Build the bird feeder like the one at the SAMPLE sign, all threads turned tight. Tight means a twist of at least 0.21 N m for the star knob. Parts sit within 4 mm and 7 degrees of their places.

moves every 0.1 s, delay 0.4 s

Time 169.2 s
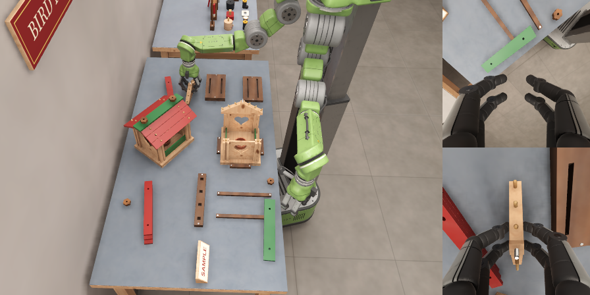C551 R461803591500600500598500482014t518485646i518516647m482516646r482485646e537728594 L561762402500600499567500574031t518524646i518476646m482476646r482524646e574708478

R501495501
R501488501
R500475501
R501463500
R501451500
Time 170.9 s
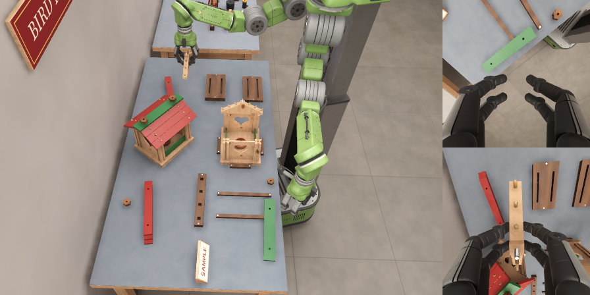C551 R461749575499600500600501496014t518486646i518516646m482515646r482485646e534708591 L561762402500600499567500574031t518524646i518476646m482476646r482524646e574708478

R525500442499469500500
R529499443499468500500
R532499445499468500500
R536500448499469499500e506494481
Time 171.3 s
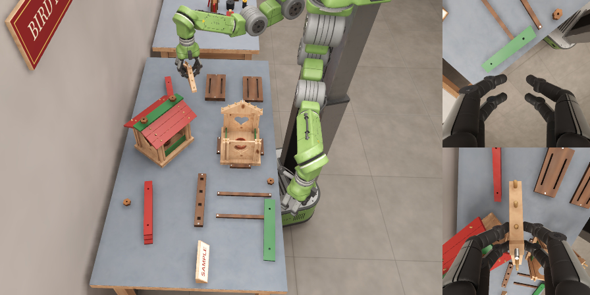C551 R466745548500600501595500532014t518486646i518516646m482515646r482485646e532704583 L561762402500600499567500574031t518524646i518476646m482476646r482524646e574708478

R540500451499469499500e508495481
R543500453499471500500e509497481
R545503456499473500500e511499480
R548505459498476499500e512501480
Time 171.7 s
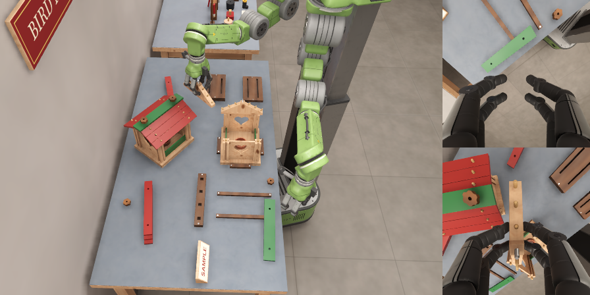C551 R478745522500600501570499572014t518486646i518516646m482515646r482485646e532703573 L561762402500600499567500574031t518524646i518476646m482476646r482524646e574708478

R548511463499479499500e513503483
R545519469499483500500
R539526475499488500500
R528530484499492499500
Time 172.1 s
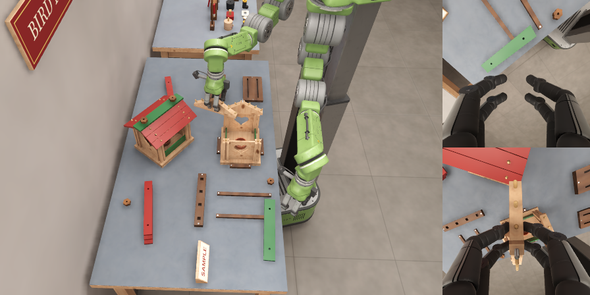C551 R496746501499600501533499595014t518486646i518516646m482515646r482485646e536700564 L561762402500600499567500574031t518524646i518476646m482476646r482524646e574708478

R518530492498496499500
R509523498
R503515501499500500500
R501507502
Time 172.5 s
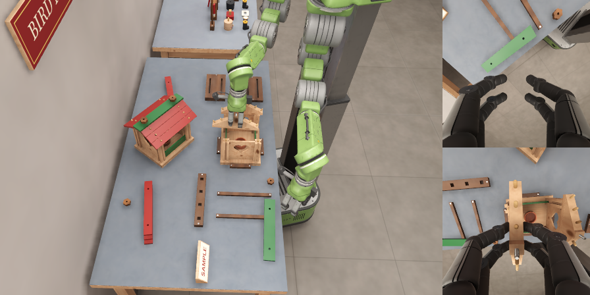C551 R515754486499600501507499600014t518486646i518516646m482515646r482485646e541703557 L561762402500600500567500574031t518524646i518476646m482476646r482524646e574708478

hold
hold
hold
hold
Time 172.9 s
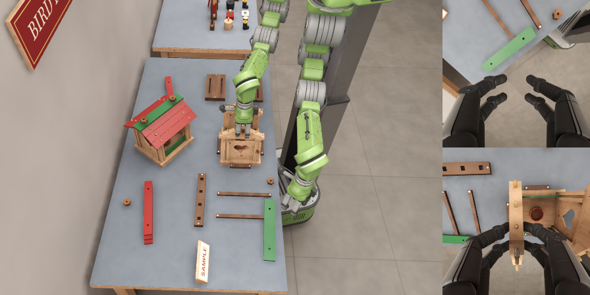C551 R520764483500600500503500600014t518486646i518516646m482515646r482485646e543708557 L561762402500600500567500574031t518524646i518476646m482476646r482524646e574708478

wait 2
R501500501
R503501500500499500500
R504502500
R503501501500499500500
R501501501
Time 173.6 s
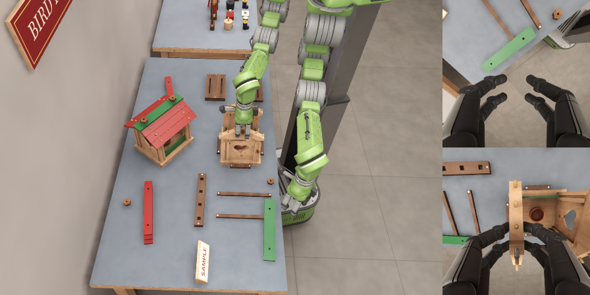C551 R520765484500600500504500600014t518486646i518516646m482515646r482485646e543709557 L561762402500600500567500574031t518524646i518476646m482476646r482524646e574708478

R500503501
R500504502
R501505502
R501505501
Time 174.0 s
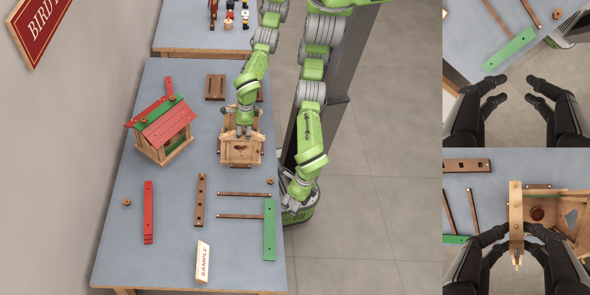C551 R520766483500600500502500600014t518486646i518516646m482515646r482485646e543709557 L561762402500600500567500574031t518524646i518476646m482476646r482524646e574708478

R501505501
R501503501
hold
hold
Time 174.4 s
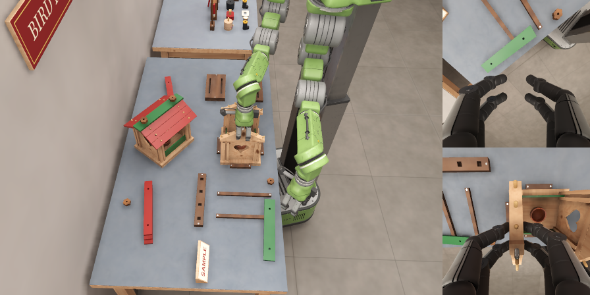C551 R520768483500600500502500600014t518486646i518516646m482515646r482485646e543710557 L561762402500600500567500574031t518524646i518476646m482476646r482524646e574708478

R500501502t500513494i500479491m500481492r500518492
Rt500505499i500493498m500493498r500507498
Rt500499500i500501500m500501500r500499500
Rt500499500i500501500m500501500r500499500
Rt500498500i500502500m500502500r500499500
Rt500498500i500502500m500502500r500498500
Rt500494500i500506500m500505500r500494500
R501499501t500494500m500506500r500493500
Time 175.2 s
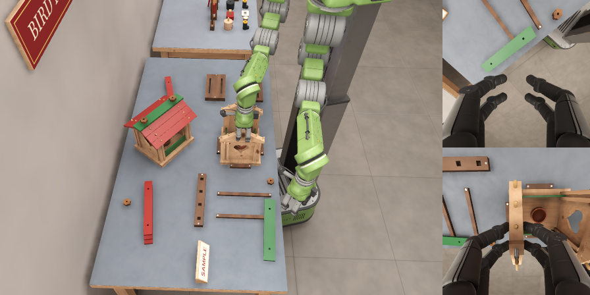C551 R520769483500600500502500600016t518484647i518517647m482516646r482484646e543710557 L561762402500600500567500574031t518524646i518476646m482476646r482524646e574708478

Rm500504500r500495500
hold
Rt500499500m500501500 Lt500503501i500497501m500497501r500503501
Lt500515504i500485504m500486504r500515504
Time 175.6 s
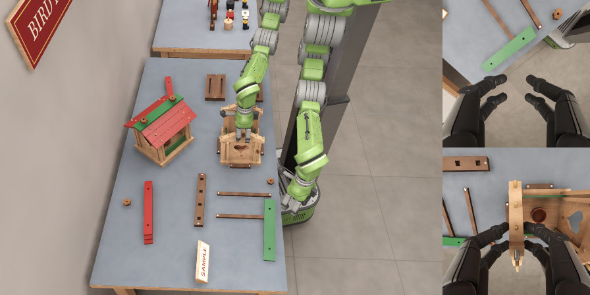C551 R520769483500600500502500600022t518481647i518520647m482519646r482481646e543711557 L561762402500600500567500574031t518524646i518476646m482476646r482524646e574708478

Lt500532504i500468504m500469504r500532504
Lt500538501i500462501m500458500r500542500
Lt500534496i500464496m500464496r500536496
Lt500520496m500478496
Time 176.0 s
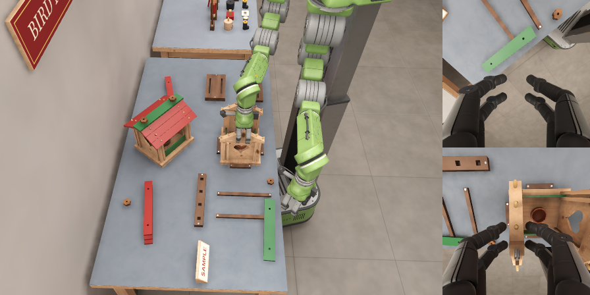C551 R520769483500600500502500600031t518476647i518524647m482524646r482477646e543711557 L561762402500600500567500574034t518525647i518475647m482475647r482525647e574708478

Lt500510497
Li500496499
hold
hold
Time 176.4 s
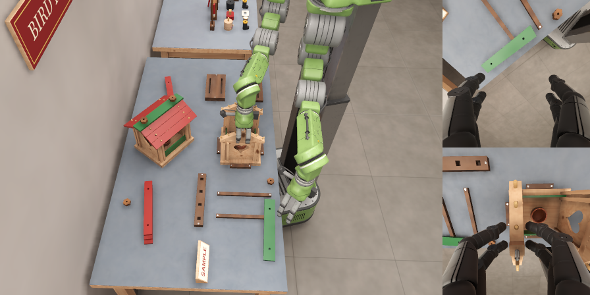C551 R520769483500600500502500600031t518476647i518524647m482524647r482477646e543711557 L561762402500600500567500574119t518568648i518433649m482432648r482568648e574708478

hold
R501494502 Lt500491500i500506500m500506500r500494500
R501488502 Lt500487500i500512500m500511500r500488500
R501482501 Lt500488500i500512500m500511499r500488500
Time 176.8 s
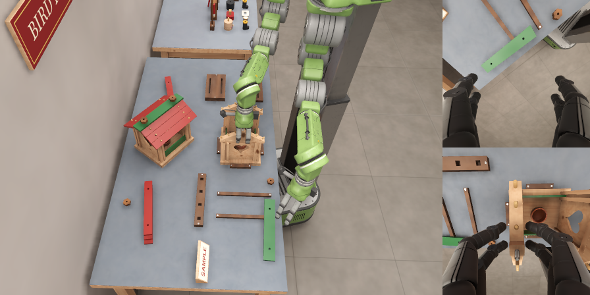C551 R520769483500600500502500600031t518476647i518524647m482524647r482477646e543711557 L561762402500600500567500574126t518574646i518426646m482426647r482574646e574708478

R501479501 Lt500492500i500511500m500510499r500489500
R501481501 Lt500494500i500511500m500511500r500489500
R500486501 Lt500495500i500511500m500512500r500488500
R500492501 Lt500495500i500511500m500512500r500489500
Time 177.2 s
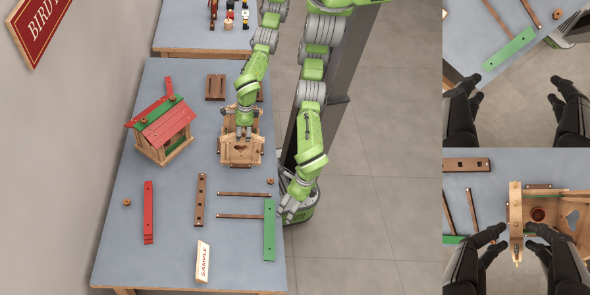C551 R520766483500600500502500600031t518476647i518524647m482524647r482477646e543710557 L561762402500600500567500574112t518564646i518435647m482435647r482565647e574708478

Lt500494500i500511498m500511498r500488497
Lt500493500i500511493m500512492r500488492
Lt500492500i500512488m500513487r500487487
Lt500491497i500512486m500512486r500489487
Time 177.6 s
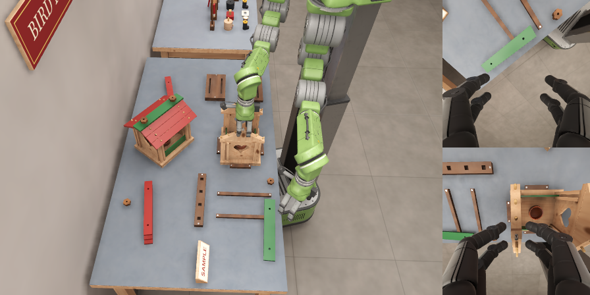C551 R520759483500600500502500600031t518476647i518524647m482524647r482476646e543707557 L561762402500600500567500574091t518556647i518448647m482448647r482551647e574708478

Lt500491493i500511490m500510491r500491491
L501498502t500491490i500504495m500503496r500497496
L500498503t500489488i500503499m500503499r500498499
Lt500489491r500498500
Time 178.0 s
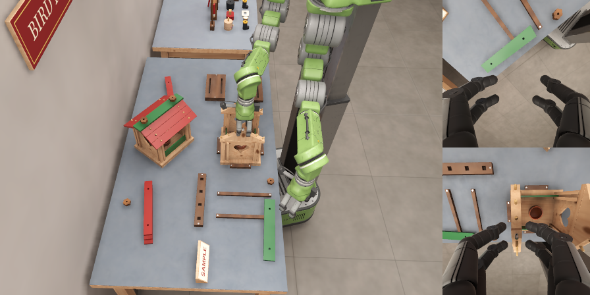C551 R520759483500600500502500600031t518476647i518524647m482524647r482476646e543706556 L561762402500600500567500574067t518547647i518464638m482465637r482535637e574708478

Lt500494499i500504499m500504499r500496499
L501499501t500499504i500510497m500510497r500490497
Lt500504502i500501500m500501500r500499500
Lt500499496i500498501m500498501r500502501
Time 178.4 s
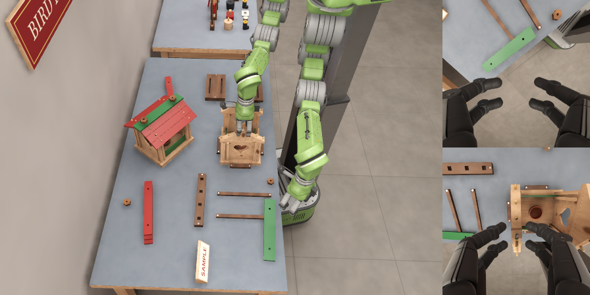C551 R520759483500600500502500600031t518476647i518524647m482524647r482476646e543706556 L561762402500600500567500574046t518533634i518471631m482471631r482529631e574708478

Rt500497501i500503501m500503501r500497501
Rt500485504i500515503m500514504r500485504 Lt500497496
Rt500468504i500532503m500532504r500468504 Lt500498499
Rt500461500i500541500m500542500r500457500 Lt500495498i500505498m500505498r500495498
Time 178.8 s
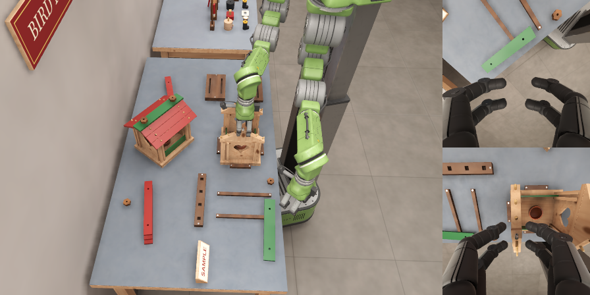C551 R520759483500600500502500600031t518476647i518524647m482524647r482476646e543706556 L561762402500600500567500574039t518532635i518476630m482476630r482524630e574708478

Rt500465496i500536496m500536496r500464496 Lt500491497i500512495m500512495r500489495
Rt500480496 Lt500489496i500516493m500516493r500484493
Rt500491497i500510497 Lr500488495
Rt500497499 Li500505498m500505498r500494498
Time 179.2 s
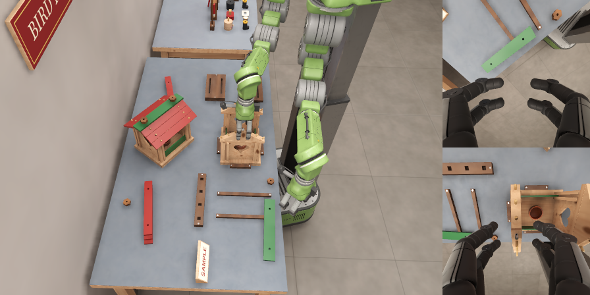C551 R520759483500600500502500600075t518453651i518545651m482545651r482455651e543706556 L561762402500600500567500574038t518528631i518473631m482473631r482527631e574708478

Lt500499500m500501501r500499501
Lt500507504i500488506m500488506r500512506
Rt500501500 Lt500511504i500484506m500484506r500516506
Rt500501500 Lt500510503i500486505
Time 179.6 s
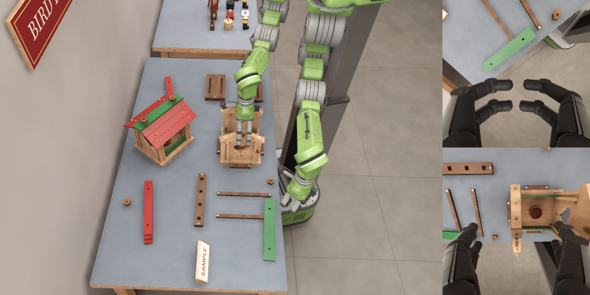C551 R520759483500600500502500600126t518426647i518573647m482573647r482427647e543706556 L561762402500600500567500574012t518517627i518488624m482488624r482512624e574708478

hold
hold
R499494504t500505500i500494500m500495500r500506500
R496489507500501500500t500511500i500488500m500489500r500511500
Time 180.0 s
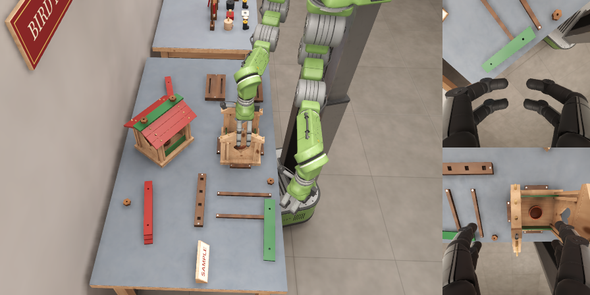C551 R520759483500600500502500600126t518426647i518574646m482573647r482427647e543706556 L561762402500600500567500574031t518524630i518477630m482477630r482523630e574708478

R489484516500504500500t500512500i500488500m500488500r500512500
R480481526500507500500t500509500i500489500m500489500r500511500
R471483536500510500500t500506500i500489500m500489500r500511500
R464488544501513500500t500505500i500488500m500489500r500511500
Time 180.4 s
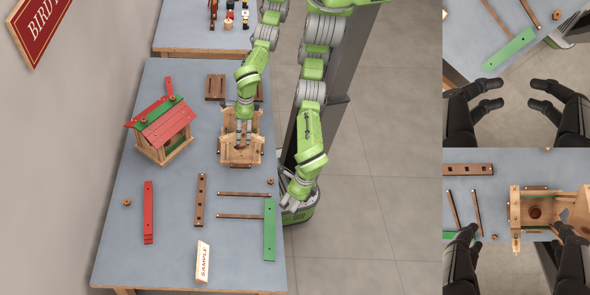C551 R520757484500600500502500600125t518429647i518570647m482570647r482430647e543706557 L561762402500600500567500574039t518528631i518473631m482473630r482527630e574708478

R460493549501516500500t500505500i500489500m500489500r500511500
R459496550501519500500t500507500i500488497m500489498r500511497
R459499550501521501500t500508499i500488492m500489493r500512492
R459500550501522501500t500509499i500487487m500488488r500513487
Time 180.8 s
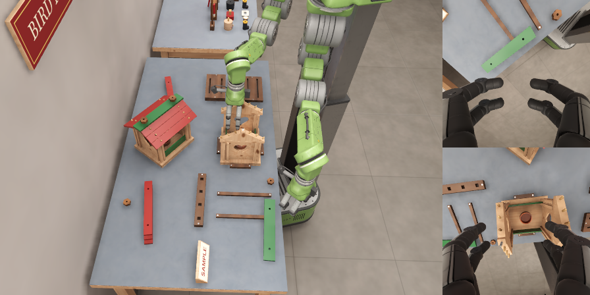C551 R510750496500600500514500599097t518441647i518555647m482555647r482445647e541704564 L561762402500600500567500574039t518528631i518473631m482473630r482527630e574708478

R459500550501522500500t500509498i500488487m500488486r500512487
R459499550500523500500t500509494i500491491m500489490r500510491
R459500551501524501500t500509491i500497496m500496495r500503496
R458500551501524501500t500510488i500497499m500497499r500502499
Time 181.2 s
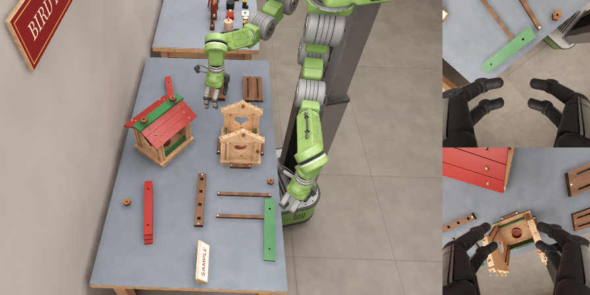C551 R492749518500600500542500591073t518450647i518539642m482541643r482460642e539704575 L561762402500600500567500574039t518528631i518473631m482473630r482527630e574708478

R458500551501523501500t500511490r500502500
R459500551501522501500t500507498i500497499m500496499r500504499
R458500551501522501500t500501504i500491497m500490497r500510497
R459502551500520500500t500496502i500501500m500499500r500501500
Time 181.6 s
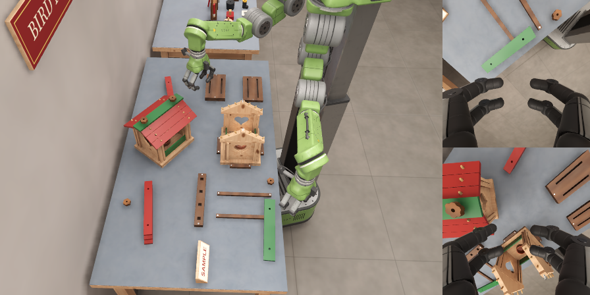C551 R474749539500600500571500571050t518462639i518529631m482529631r482471631e536705581 L561762402500600500567500574039t518528631i518473631m482473630r482527630e574708478

R459507550500518501500t500501496i500502501m500502501r500498501
R461514548501516501500
R466525542501513501500t500504496
R473535534500509501500
